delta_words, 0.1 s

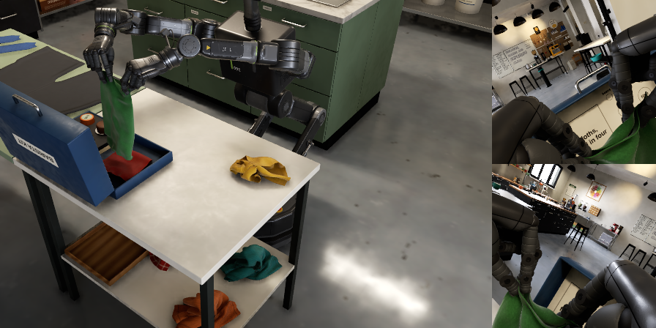R -401 729 1351, 15 86 -49, -18 -47 -86, 0, tips 15 36 125, 25 47 125, 6 49 126, -10 43 56, -22 42 51. L -331 736 1301, -52 85 -8, 69 47 56, 0, tips 18 -40 125, 25 -51 126, 6 -50 125, -10 -43 55, -22 -42 51. Base. Camera 1044, 2 61 79, 100 -3 0

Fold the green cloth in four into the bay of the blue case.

R up 3 tipaway 0 open 1t502526489i495491496m499488493r500500500l500500500 L up 3 tipaway 0t498487496i496509496m500505497r500500500l501501501 B500500500
